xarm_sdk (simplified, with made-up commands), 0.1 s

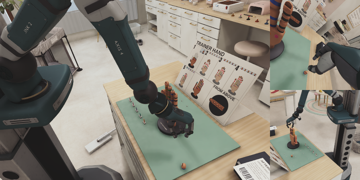R 571 -66 143, 0 -8 -100, 100 -4 0, 13, tips 15 27 124, 15 67 125, 6 43 74. Base. Camera 465 -512 685, -7 81 -58, 99 0 -12
arm.set_servo_cartesian([571.1, -66.4, 142.5, 179.9, 4.7, 87.6])
arm.set_gripper_position(119)
arm.move_thumb(15.3, 26.8, 124.3)
arm.move_index(15.4, 67.0, 125.4)
arm.move_middle(6.0, 43.4, 74.1)
base.move(0.0, 0.0, 0.0)

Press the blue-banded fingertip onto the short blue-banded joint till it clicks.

arm.set_servo_cartesian([574.7, -106.0, 103.9, 180.0, 7.2, 87.1])
arm.set_gripper_position(120)
arm.move_thumb(15.5, 27.5, 124.6)
arm.move_index(15.3, 66.8, 125.4)
arm.move_middle(6.0, 43.6, 73.9)
base.move(0.2, 0.0, 0.0)
